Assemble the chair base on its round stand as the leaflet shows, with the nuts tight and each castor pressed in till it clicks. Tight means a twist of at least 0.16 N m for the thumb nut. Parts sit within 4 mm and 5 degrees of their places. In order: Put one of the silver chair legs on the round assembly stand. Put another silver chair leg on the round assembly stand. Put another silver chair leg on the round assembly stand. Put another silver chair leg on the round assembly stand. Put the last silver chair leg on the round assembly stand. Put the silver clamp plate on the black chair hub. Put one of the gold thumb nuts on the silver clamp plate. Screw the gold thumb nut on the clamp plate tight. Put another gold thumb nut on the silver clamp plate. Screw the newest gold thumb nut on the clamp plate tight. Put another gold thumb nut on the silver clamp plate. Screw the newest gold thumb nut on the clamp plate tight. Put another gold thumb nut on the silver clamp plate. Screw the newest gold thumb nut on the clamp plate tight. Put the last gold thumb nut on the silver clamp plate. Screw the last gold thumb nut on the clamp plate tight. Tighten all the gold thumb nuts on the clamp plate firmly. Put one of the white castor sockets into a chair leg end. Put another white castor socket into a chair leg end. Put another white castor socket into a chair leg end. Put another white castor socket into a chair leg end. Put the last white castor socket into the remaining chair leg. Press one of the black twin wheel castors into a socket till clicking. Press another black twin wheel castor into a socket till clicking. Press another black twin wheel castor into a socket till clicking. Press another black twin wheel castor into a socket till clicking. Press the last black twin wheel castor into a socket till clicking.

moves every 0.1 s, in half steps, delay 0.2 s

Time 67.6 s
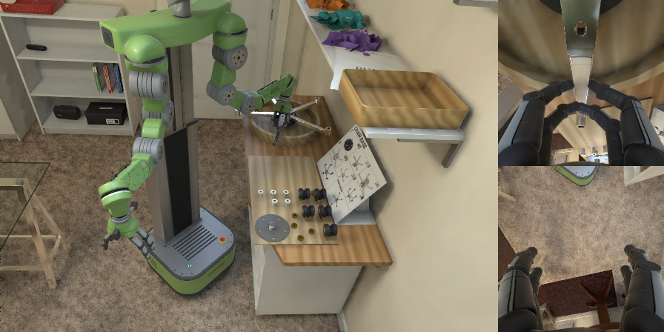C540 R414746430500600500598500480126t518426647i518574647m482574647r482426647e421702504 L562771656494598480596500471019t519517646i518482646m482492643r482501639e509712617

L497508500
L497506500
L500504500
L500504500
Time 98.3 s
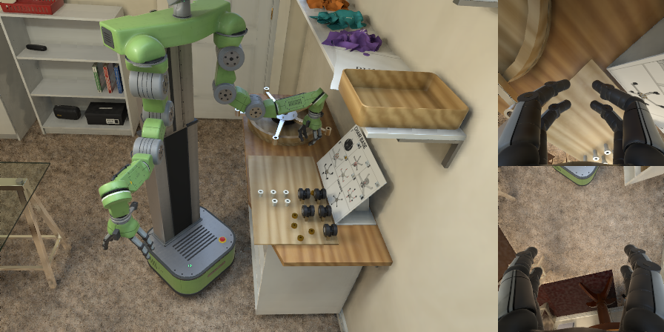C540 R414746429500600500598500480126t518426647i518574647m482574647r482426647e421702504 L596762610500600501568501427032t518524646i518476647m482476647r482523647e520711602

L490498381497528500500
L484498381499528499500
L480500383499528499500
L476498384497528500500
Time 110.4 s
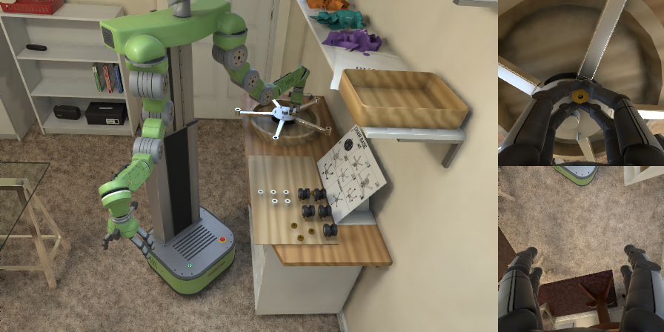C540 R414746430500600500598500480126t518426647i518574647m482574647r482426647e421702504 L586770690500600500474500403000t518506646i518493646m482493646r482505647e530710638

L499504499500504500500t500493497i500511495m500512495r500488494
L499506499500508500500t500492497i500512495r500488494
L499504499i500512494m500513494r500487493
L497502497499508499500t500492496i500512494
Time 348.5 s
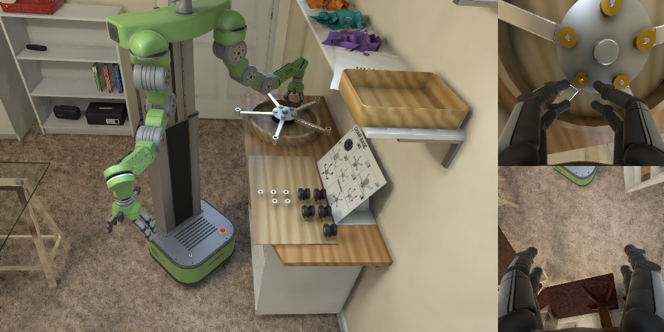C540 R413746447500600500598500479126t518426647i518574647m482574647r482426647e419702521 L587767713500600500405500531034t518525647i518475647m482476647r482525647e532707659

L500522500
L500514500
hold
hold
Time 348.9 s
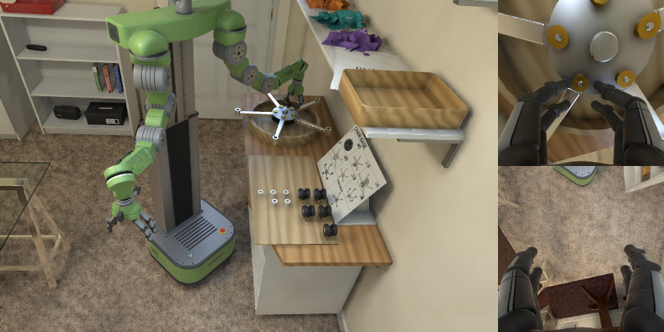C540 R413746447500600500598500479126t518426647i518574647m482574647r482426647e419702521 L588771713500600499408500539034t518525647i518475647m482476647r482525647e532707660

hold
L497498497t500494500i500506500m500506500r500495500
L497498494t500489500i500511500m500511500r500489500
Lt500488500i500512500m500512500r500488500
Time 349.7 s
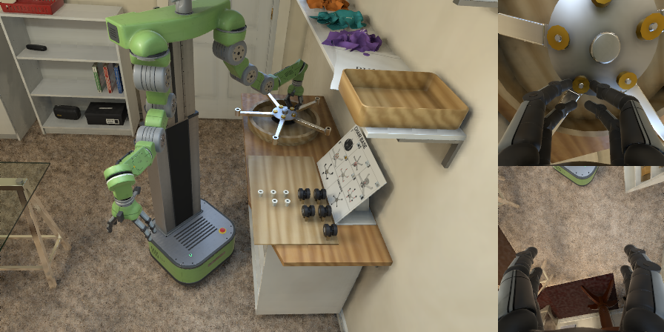C540 R413746447500600500598500479126t518426647i518574647m482574647r482426647e420702521 L588771712500600500408500539021t519518646i518481646m482494641r482506641e532708659

Lt499469484i500542474m500527483r500473484
Lt499470484
L497496500
Lr500474483
hold
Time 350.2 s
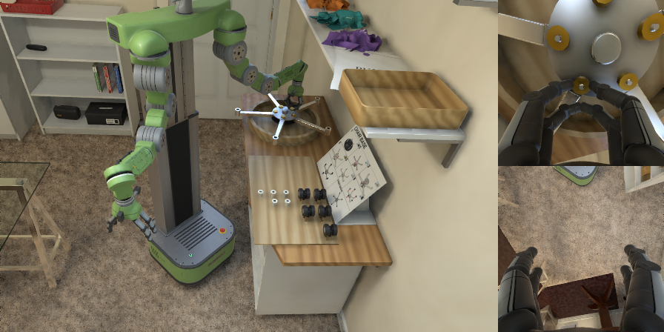C540 R413746447500600500598500479126t518426647i518574647m482574647r482426647e419702521 L588772712500600500408500539019t518517646i518482646m482495641r482505641e532708659

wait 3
L499494501
hold
hold
L499494501499514499500
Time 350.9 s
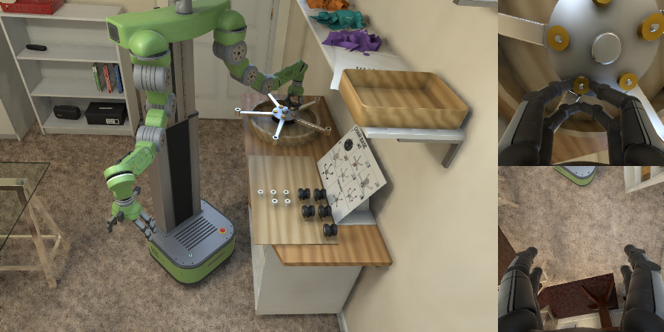C540 R413746447500600500598500479126t518426647i518574647m482574647r482426647e419702521 L588772712500600500408500539019t518517646i518482646m482495641r482505641e532708659

L500494500499526499500
L501494499501528499500
L501494499501526499500
L500494500500516500500
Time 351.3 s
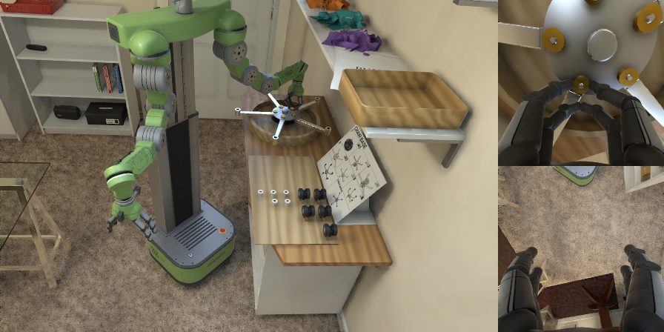C540 R413746447500600500598500479126t518426647i518574647m482574647r482426647e419702521 L588772712500600500414500551019t518517646i518482646m482495641r482505641e532708659

hold
L499494501500502500500
hold
L499494501500504500500
L500494500500518500500
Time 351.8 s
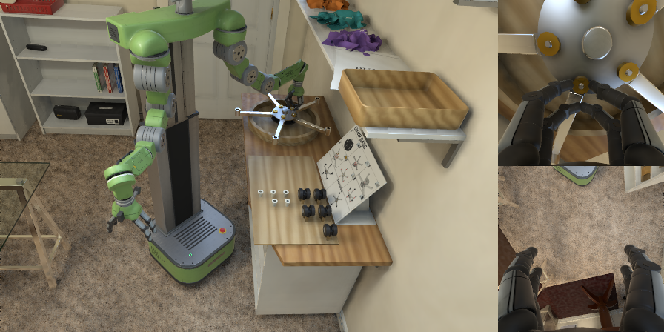C540 R413746447500600500598500479126t518426647i518574647m482574647r482426647e419702521 L588772712500600500418500557019t519517646i518482646m482495641r482505641e532707659

L501494499500530500500
L503494500500536500500
L504494501501536499500
L506494503501524499500
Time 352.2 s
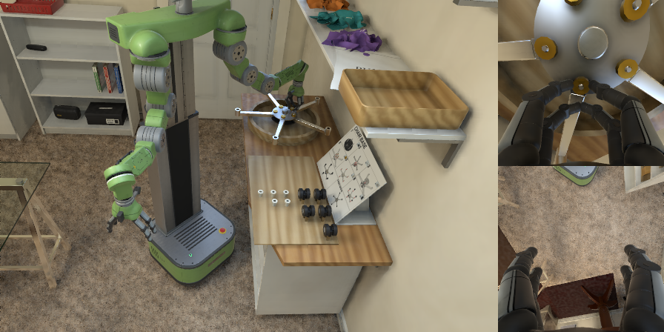C540 R413746447500600500598500479126t518426647i518574647m482574647r482426647e419702521 L588772711500600499430500571018t519517645i518482646m482495641r482505641e533707659

Li501542474
Li501542474
Li501542474
L503494503500502500500i501542474
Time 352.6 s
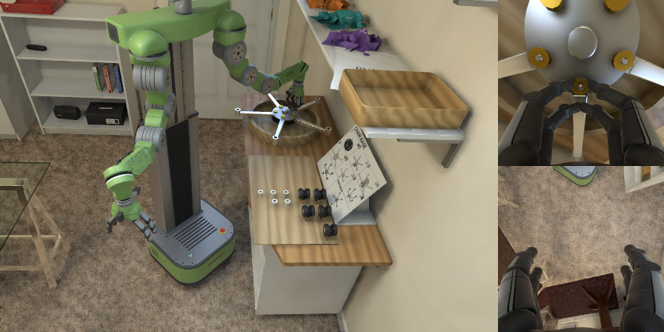C540 R413746447500600500598500479126t518426647i518574647m482574647r482426647e419702521 L589771711500600500437500578018t519517646i518482646m482495641r482505641e533707659

L503494503500510500500i502542474
L504494501501518499500i502542474
L503494500501522499500i502542474
L501496499500522500500i502542474
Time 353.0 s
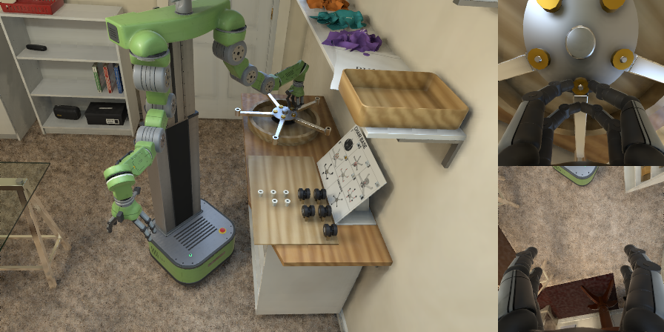C540 R413746447500600500598500479126t518426647i518574647m482574647r482426647e419702521 L589771711500600500443500582018t519517645i518482646m482495641r482505641e533707658

L500496500500514500500i502542474
L500496500500506500500i502542474
Lt500472485i502542474
Li502542474
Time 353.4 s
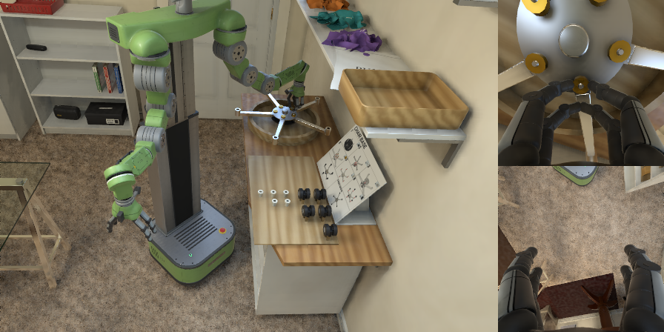C540 R413746447500600500598500479126t518426647i518574647m482574647r482426647e420702521 L590771710500600500452500588018t519516645i518482646m482495641r482505641e533707658

L499496501500502500500i502542474
L499496499500516500500t499472485i502542474
L500496497500528500500i502542474
L500496497500520500500i502542474
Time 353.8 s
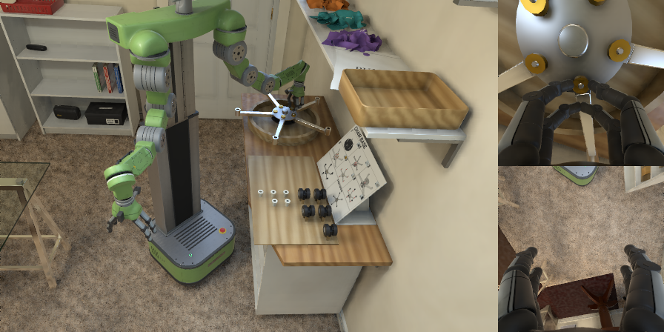C540 R413746447500600500598500479126t518426647i518574647m482574647r482426647e420702521 L590771710500600500456500590018t519516645i518482646m482495641r482505641e533707658

L497496500500508500500i502542474
L497496500i502542474
Li503542473
Lt499478490i502534483m500521488r500479488
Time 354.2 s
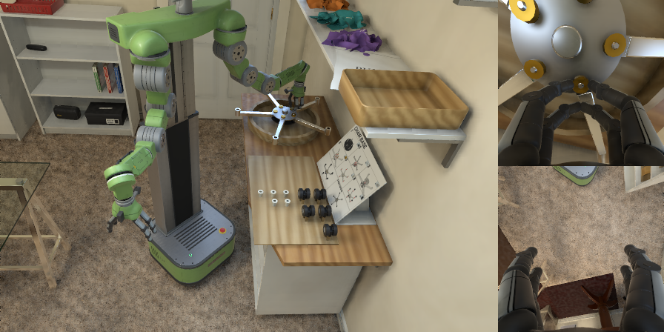C540 R413746447500600500598500479126t518426647i518574647m482574647r482426647e420702521 L590771710500600500464500593019t519517646i518482646m482495642r482505642e533707658

Lt500492498i501513496m500508497r500492497
Lt500501500i500499500m500499500r500501500
Lt500501500
Lt500502499i500499499m500499499r500501499
Lt500502499i500499499m500499499r500502499
Lt500505500i500496500m500493501r500507501
Lt499505501i500495500m500488503r500512503
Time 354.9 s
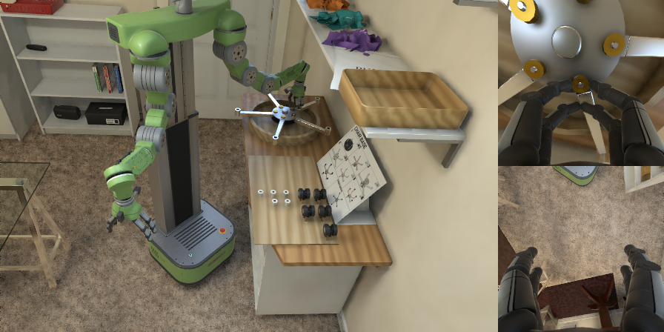C540 R413746447500600500598500479126t518426647i518574647m482574647r482426647e419702521 L590771710500600500465500593024t519519645i518479646m482492642r482507641e533707658

Li500496500m500487504r500513504
Li500499501m500490504r500511504
Li500501500m500493502
Li500501500m500496501r500504501
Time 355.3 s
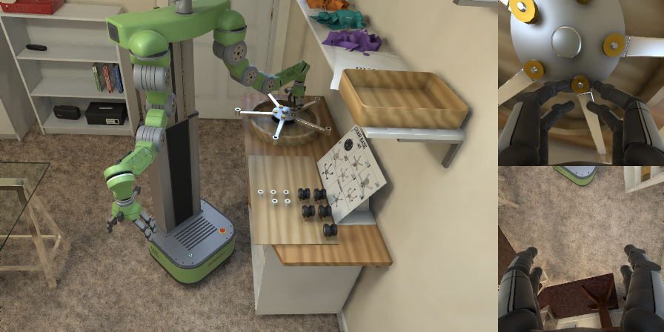C540 R413746447500600500598500479126t518426647i518574647m482574647r482426647e419702521 L590771710500600500465500594033t518524646i518475646m482480645r482520645e533707658

hold
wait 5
L499500499
hold
hold
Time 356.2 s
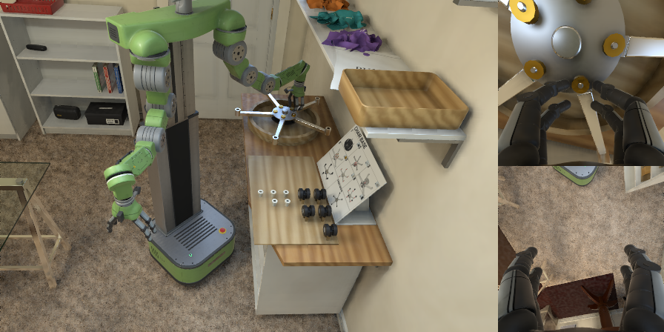C540 R413746447500600500598500479126t518426647i518574647m482574647r482426647e419702521 L590771710500600500465500594032t518524646i518476646m482476646r482524646e533707658

hold
L497480500e499486501
L497464497
L498470476500504500500
L498486453500506500500
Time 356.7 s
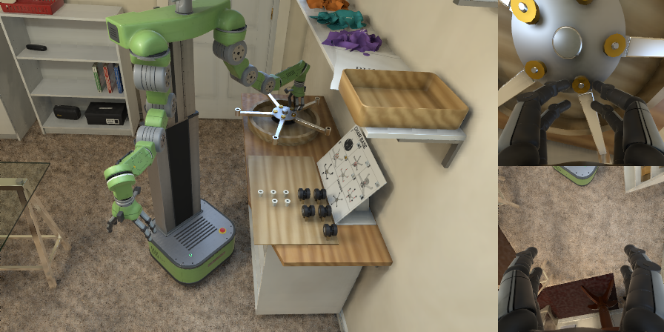C540 R413746447500600500598500479126t518426647i518574647m482574647r482426647e419701521 L590768710500600500465500594032t518524646i518476646m482476646r482524646e533705658

L501492442500506500500
L502496441500508500500
L502498446499508501500
L501498456497506500500
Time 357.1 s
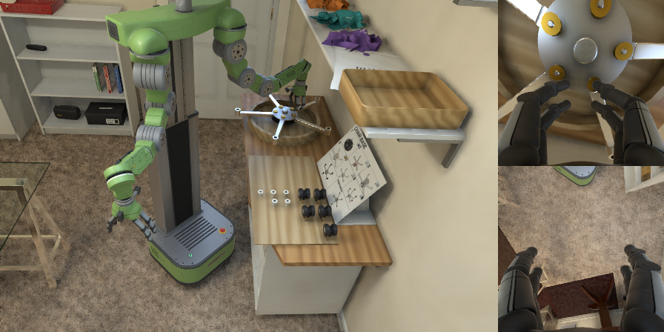C540 R413746447500600500598500479126t518426647i518574647m482574647r482426647e420701521 L591766698500600500469500595032t518524646i518476646m482476646r482524646e530710650

L500500475
L497500492
L499500499500500500500
hold
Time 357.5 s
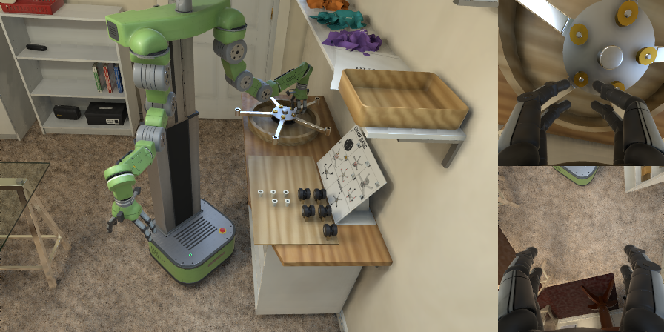C540 R413746447500600500598500479126t518426647i518574647m482574647r482426647e420701521 L591766692500600500472500596032t518524646i518476646m482476646r482524646e529712647

L497498500
hold
hold
hold
L499508504500490500500
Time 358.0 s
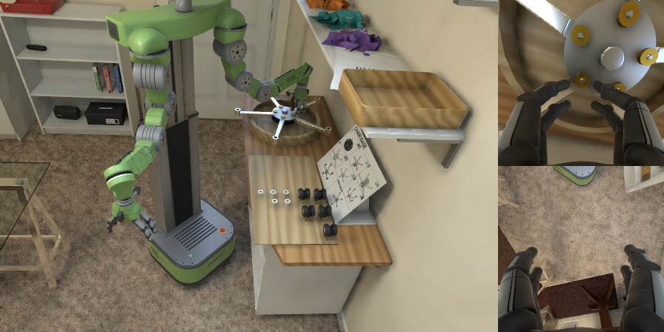C540 R413746447500600500598500479126t518426647i518574647m482574647r482426647e419701521 L591766692500600500472500596032t518524646i518476646m482476646r482524646e529712647

L499518507500482500500
L499524504500486500500
L496524501
L497516500
